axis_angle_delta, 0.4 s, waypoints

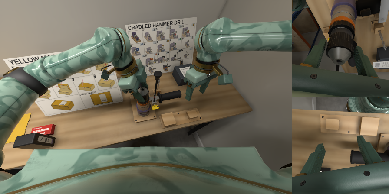R 346 -205 191, -21 -11 -97, -47 88 0, 65. L 349 7 196, -9 -36 -93, 97 -26 0, 56. Base. Camera 115 0 554, 51 -1 -86, -1 -100 0

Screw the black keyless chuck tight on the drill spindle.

right position: 0.0 0.0 0.0
left position: 0.3 -0.2 -0.1; rotation: 0.00 0.00 1.00 52.1
base: 0.0 0.0 0.0
